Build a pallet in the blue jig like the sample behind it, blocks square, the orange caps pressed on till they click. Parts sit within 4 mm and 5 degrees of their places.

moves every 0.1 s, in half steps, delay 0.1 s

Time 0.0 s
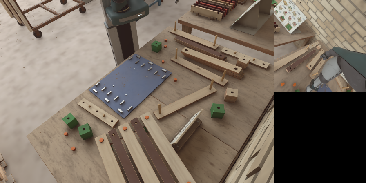C550 R533632543500600501584500446096t515488623i521606624m504606625e435552600

hold
Rm500498500
Ri498500500m500481499
Ri496500500m500456485
Ri495500500m501444462
Rm502458456
Ri498500500m502481468
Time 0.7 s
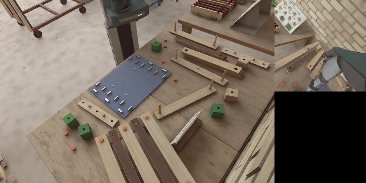C550 R533632543500600501584500446076t515488623i517605624m505553601e435552600

hold
Rm501499493
Rt500501500i499499500m500500495
R505506503498496500500t500511501i499489501
R512518509496490501500t500509501
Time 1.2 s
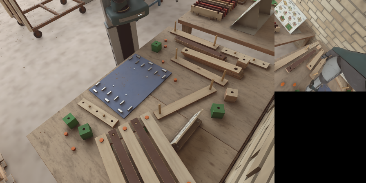C550 R533632543500600500584500446070t515489623i515604624m506544575e435552600

R523534517491480502500t500508501
R533548526489472504500t500502500i500498500
R541556530487468503500t500509501i501492501m500500499
R544558532485468503500t500502500i500498500m500499500
R544560534485466501500t500506501i500493501m500500499
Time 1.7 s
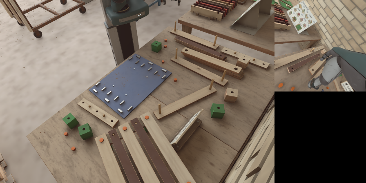C550 R540643548498600491594498466051t515501625i515591626m506544574e441551596

R543562536485466501500t500499500i500503500m500500501
R545562537485466501500
R545560537484466500500
R545562537484466500500
R543564536484468500500
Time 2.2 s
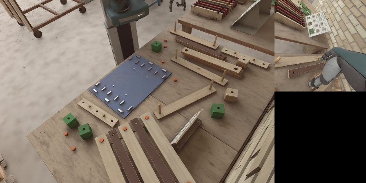C550 R551659556502597476600497496051t515502625i515592626m506543575e456550589

R545566537484468500500
R547566539482468500500
R545564539482468498500
R543562536482470498500
R536554531486474499500
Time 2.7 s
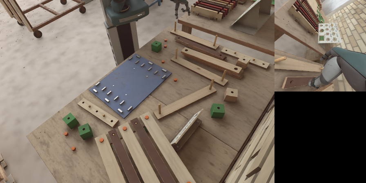C550 R563675565511592463597499525051t515502625i515593626m506543575e476555585

R527540525490482500500
R515522516494490499500
R504510509
hold
R500500502500500500500
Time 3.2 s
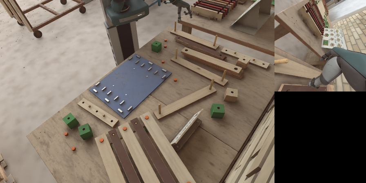C550 R568683569516590458593500536051t515502625i515592626m506543575e487559585

hold
B501500496
B502500484
B505500468
R499500496 B507500452
B509500441
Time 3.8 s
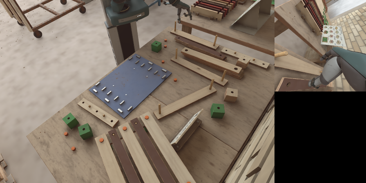C550 R566683561513589457595500530051t515502625i515593626m506543575e487559582

B510499431
B511499426
R498500498 B511499425
B511499429
B510499435
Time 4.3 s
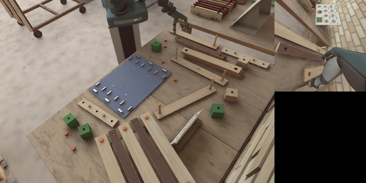C550 R552683525502589455600500505051t515502625i515592626m506543575e481559567

B509500445
B507500457
R502500502 B504500472
B502500488
R502498502 B506500506
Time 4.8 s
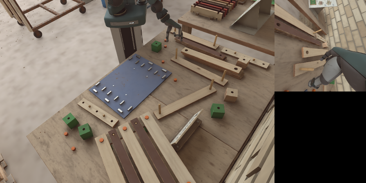C550 R539683506495590456599500489051t515502625i515592626m506543575e475559557

B516500523
R500500498 B527501539
B537502553
R502502500 B545503564
B551503570
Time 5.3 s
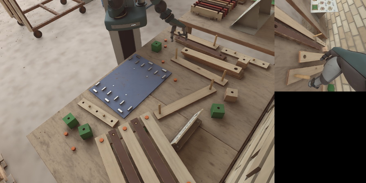C550 R549683506501590455600500502051t515502625i515592626m506543575e478559550

B554503573
B553503573
B549503570
B544503562
B536502550
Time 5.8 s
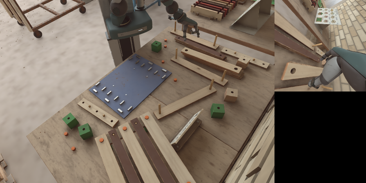C550 R570683509512590457596500527051t515502625i515593626m506543575e490559534

B526501535
B514501519
R498498502
hold
hold
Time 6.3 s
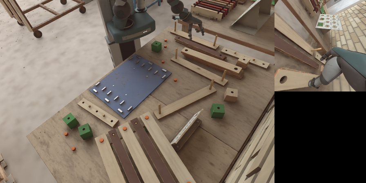C550 R577683511516590458593500536051t515502625i515592626m506543575e496559527

hold
hold
R502510517500496500500
R505522534500492500500
R510536556500486500500
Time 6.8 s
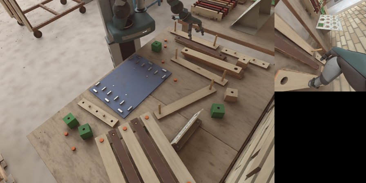C550 R577684513516590459593500537051t515502625i515593626m506543575e497560528

R512546572500482500500
R514552585500480500500
R513554587500480500500
R515554589502480500500
R515552589502480498500
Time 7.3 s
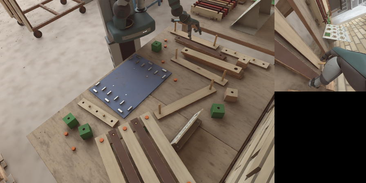C550 R580696532523589461586501552051t515502625i515593626m506543575e508566533

R513550587500482498500
R511548580500482500500
R508538563500486500500
R506526546502490500500
R503512525
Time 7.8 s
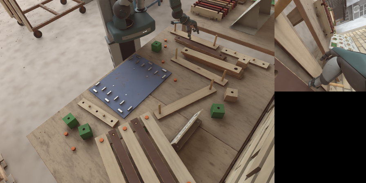C550 R583708551528589465577500564051t515502625i515593626m506543575e518576543

hold
hold
hold
R499514504
R501528504
R502534502
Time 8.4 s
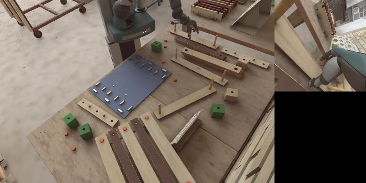C550 R583710553528590466576500564051t515502625i515593626m506543575e520578544

R502530500
R498518500
R498508500
hold
hold
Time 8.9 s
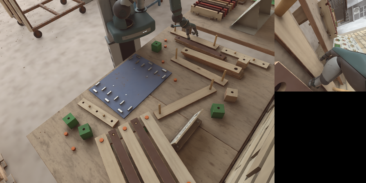C550 R583716553528590466576500565051t515502625i515593626m506543575e524583545

hold
R500502500
R500506500
R500508500
R500508500
R500510500
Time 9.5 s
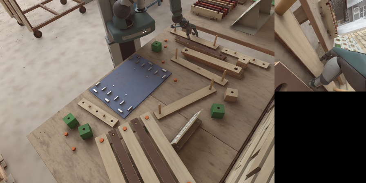C550 R584717553528590466576500565052t515501625i515593626m506543575e525583545

R500500500i500499500
Rt501506501i500493501m500500498
Rt501511501i501488501m500500497
Rt501513500i501487500m500500497
Rm500500497
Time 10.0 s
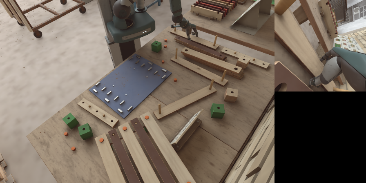C550 R584717553528590466576500565043t515507625i515586626m506543573e525583545

Rt501507500m500500497
Rt501509499i500492499m500500497
R498502500t501501499i500500499m500500497
R498500500t501498499i500502499m500500497
Rt501502500i500498500m500501500
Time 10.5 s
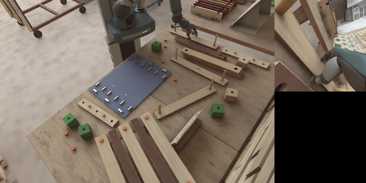C550 R583717553528590466576500565035t514512624i515581625m506544568e525583545

R498498500t501510499i501489499m500500501
Rt501521497i501480497m500500499
Rt502522497i502479497m500500497
Rt502523496i502478496
Rm500500497
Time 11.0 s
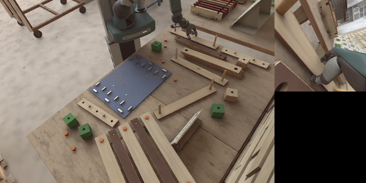C550 R583717553528590466576500565033t515514624i515579625m506544566e525583545

Rm500501498
Rt501522496m500501498
hold
R500492500
R500478500
R500458500
R498440498
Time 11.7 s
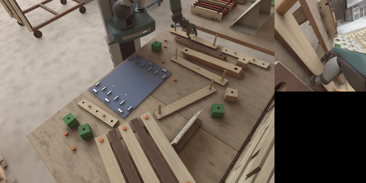C550 R583715553528590466576500565033t515514624i516579625m506545563e524582545

R493430478500504500500
R485432447500512500500
R479444419500518500500
R476460405500522500500
R480468397500524500500
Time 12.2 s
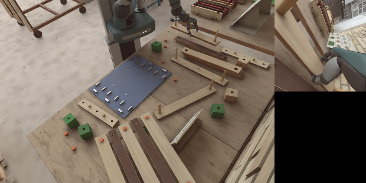C550 R581700544526590465581500559033t515514624i516579625m506545563e512570539

R485470394498524500500
R488468391498524500500
R487470393500526500500
R483470392500526500500
R479470391498526500500
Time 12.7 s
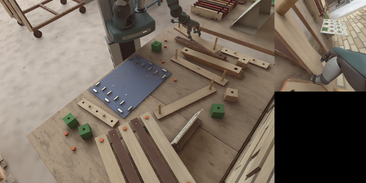C550 R577692518518590460592500540033t515514624i516579625m506545563e504564529

R473470393498524502500
R468470395500526502500
R463470398500526500500
R461470401498524500500
R463474416498520500500
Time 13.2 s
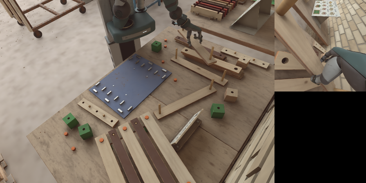C550 R571685492508590457598500519033t515514624i516579625m506545563e496560521

R471480436500516500500
R482488459500510500500
hold
hold
hold
